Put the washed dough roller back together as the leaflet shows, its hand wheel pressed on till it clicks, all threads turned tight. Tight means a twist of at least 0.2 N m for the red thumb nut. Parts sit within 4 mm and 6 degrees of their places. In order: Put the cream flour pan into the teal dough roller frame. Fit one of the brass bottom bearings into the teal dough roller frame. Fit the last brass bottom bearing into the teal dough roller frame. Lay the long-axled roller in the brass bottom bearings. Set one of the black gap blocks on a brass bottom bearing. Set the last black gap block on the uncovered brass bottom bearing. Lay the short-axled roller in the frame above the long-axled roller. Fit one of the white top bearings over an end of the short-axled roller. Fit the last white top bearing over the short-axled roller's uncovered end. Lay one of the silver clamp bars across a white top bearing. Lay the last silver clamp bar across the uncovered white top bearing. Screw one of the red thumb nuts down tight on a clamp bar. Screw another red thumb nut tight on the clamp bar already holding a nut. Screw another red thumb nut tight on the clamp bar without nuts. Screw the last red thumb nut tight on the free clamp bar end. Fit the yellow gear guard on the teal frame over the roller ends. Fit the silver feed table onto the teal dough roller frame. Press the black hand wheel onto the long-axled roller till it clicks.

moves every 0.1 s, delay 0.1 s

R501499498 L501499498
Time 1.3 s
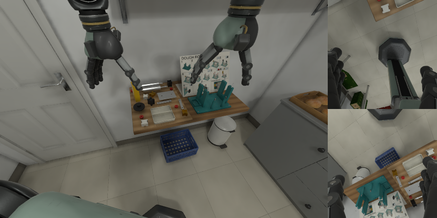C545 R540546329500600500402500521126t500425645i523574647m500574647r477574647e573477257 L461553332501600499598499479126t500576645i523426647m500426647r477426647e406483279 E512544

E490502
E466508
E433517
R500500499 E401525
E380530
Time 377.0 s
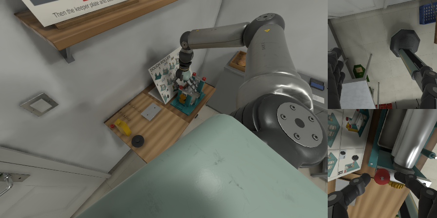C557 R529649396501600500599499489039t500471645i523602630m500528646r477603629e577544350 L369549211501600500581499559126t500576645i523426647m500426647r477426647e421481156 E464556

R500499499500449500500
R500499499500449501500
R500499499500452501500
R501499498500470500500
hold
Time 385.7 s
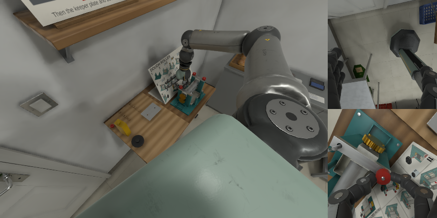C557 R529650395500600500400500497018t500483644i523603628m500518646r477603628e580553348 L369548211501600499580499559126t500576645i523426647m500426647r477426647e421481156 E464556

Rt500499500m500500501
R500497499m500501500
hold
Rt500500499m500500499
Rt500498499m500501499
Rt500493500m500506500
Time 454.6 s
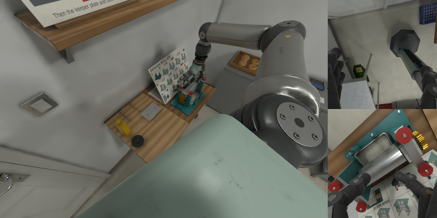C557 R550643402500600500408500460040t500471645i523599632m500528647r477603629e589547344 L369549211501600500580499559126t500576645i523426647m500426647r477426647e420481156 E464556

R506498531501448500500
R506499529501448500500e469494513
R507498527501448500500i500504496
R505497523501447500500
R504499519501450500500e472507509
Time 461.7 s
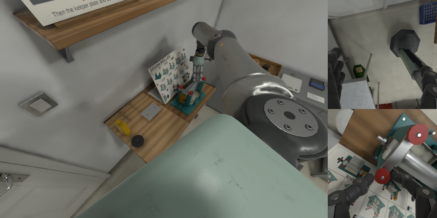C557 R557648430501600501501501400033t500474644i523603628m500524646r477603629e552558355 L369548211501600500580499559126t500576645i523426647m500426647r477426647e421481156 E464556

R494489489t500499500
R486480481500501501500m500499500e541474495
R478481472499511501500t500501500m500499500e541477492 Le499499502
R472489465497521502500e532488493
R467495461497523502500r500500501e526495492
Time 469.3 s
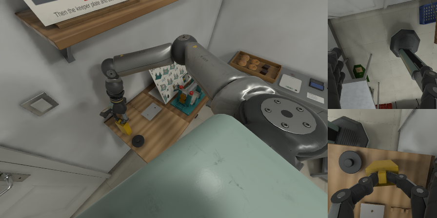C557 R439647329485596476412498547008t500486644i523587641m500512646r477587641e522559353 L369549211501600500580499559126t500576645i523426647m500426647r477426647e422481156 E464556

R544489520500504500500t500510496i500499500m500483493e542491510
R548496522500503500500t500511495m500481491e547495507
R548499523500503500500t500513495i500499501m500479490e544498505
R548499523500503499500i500496502e545498501
R547500522499503499500i500496502e543498499
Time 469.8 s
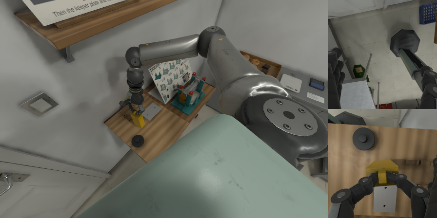C557 R463644341484596478415498553008t500486644i523586642m500512646r477587641e547556356 L369548211501600500580499559126t500576645i523426647m500426647r477426647e421481156 E464556

R547500522499503500500i500499500e543497497
R547500523500503500500i500499500e542496494
R548500523500503500500i500498501
R548502522500503500500
R547502522500503499500i500496502
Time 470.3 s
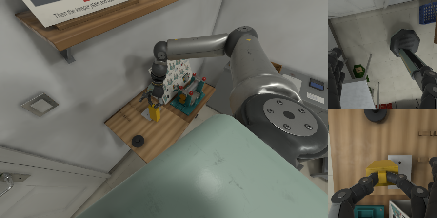C557 R489645354482596478418498557008t500486644i523582644m500512646r477587641e571555352 L369549211501600500580499559126t500576645i523426647m500426647r477426647e421481156 E464556

R546501523500502499500
R546502523500503500500
R547502522500503500500
R545501522500503499500
R542501523501503499500
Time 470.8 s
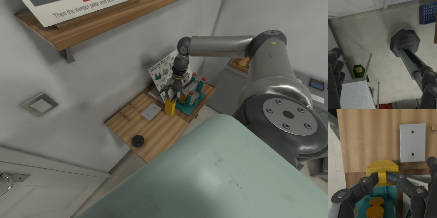C557 R512646366482596479421498561008t500486644i523579645m500512646r477587641e585555346 L369549211501600500580499559126t500576645i523426647m500426647r477426647e420481156 E464556

R535501522
R526500519
R513499511500500500500
R504499503
hold
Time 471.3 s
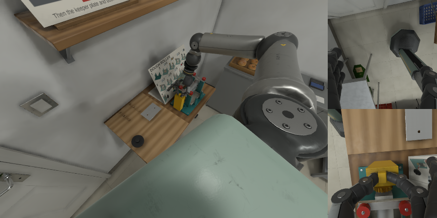C557 R525647376481596480422498563008t500486644i523579645m500512646r477587641e591554343 L369549211501600500580499559126t500576645i523426647m500426647r477426647e420481156 E464556

hold
hold
hold
R505498504
R509496509
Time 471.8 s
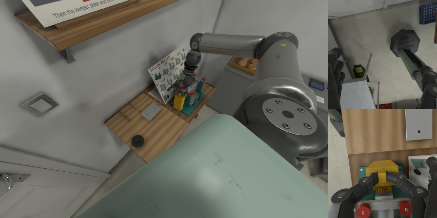C557 R526647377482596480422498563008t500486644i523579645m500512646r477587641e591554343 L369549211501600500580499559126t500576645i523426647m500426647r477426647e420481156 E464556

R511496511500501500500e499496501
R510497510e498496503
R508499507
R505502503
hold
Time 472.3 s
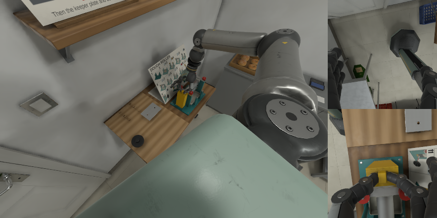C557 R531645381481596480423498564008t500486644i523579645m500512646r477587641e591552343 L369548211501600499580499559126t500576645i523426647m500426647r477426647e421481156 E464556

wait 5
R500498498
hold
hold
R500499499
hold
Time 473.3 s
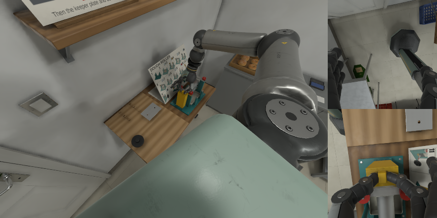C557 R531646381481596480423498564008t500486644i523579645m500512646r477587641e591553343 L369548211501600500580499559126t500576645i523426647m500426647r477426647e421481156 E464556

hold
R500500498
R500501498
R500501499
R500502499
R500504499
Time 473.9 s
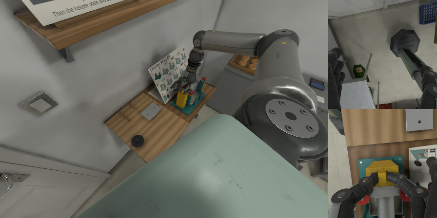C557 R531647381482596480423498564008t500486644i523579645m500512646r477587641e591553343 L369548211501600500580499559126t500576645i523426647m500426647r477426647e421481156 E464556

hold
hold
hold
R501503499
R501506499
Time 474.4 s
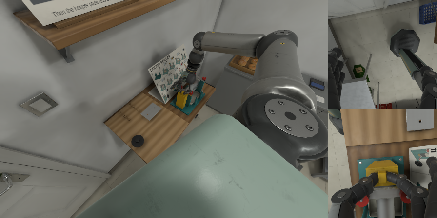C557 R531649382481596480423498564008t500486644i523579645m500512646r477587641e590554343 L369548211501600500580499559126t500576645i523426647m500426647r477426647e421481156 E464556

R500504499
R500501499
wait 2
Rt500509496m500484493
Rt500503499m500494498
Rt500499500m500501500
hold
R500500498t500499500
Rt500499500m500501500
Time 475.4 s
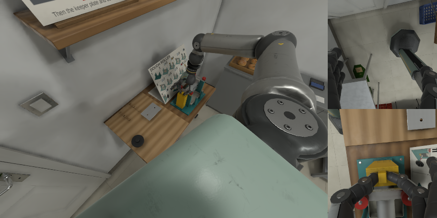C557 R531650381482596480423498564012t500485644i523579645m500515647r477587641e590554343 L369548211501600500580499559126t500576645i523426647m500426647r477426647e421481156 E464556

Rt500496500m500502500
R498499498t500491501i500508496m500507500r500505496
R490493496t500486501i500514492m500512500r500508494
R480489493t500481501i500517489m500513500r500509494
R469497489503500498500i500515489m500512500r500511491
R461509486506499495500t500488500i500511492m500511500r500509493
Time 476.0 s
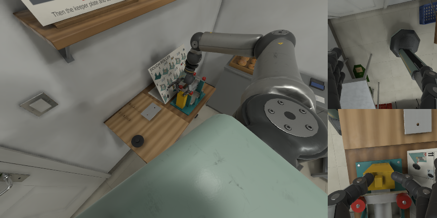C557 R526647380481596480423498564033t500474645i523590639m500525647r477593637e589554344 L369548211501600499580499559126t500576645i523426647m500426647r477426647e420481156 E464556

R457515486506499494500t500490500i500507494m500511500
R456517486506500495500t500489500m500511500e464505517
R457518486506500496500t500488500m500512500r500501499
R458517487505499496500t500488500m500512500
R459518486505499496500t500488500i500501499m500512500
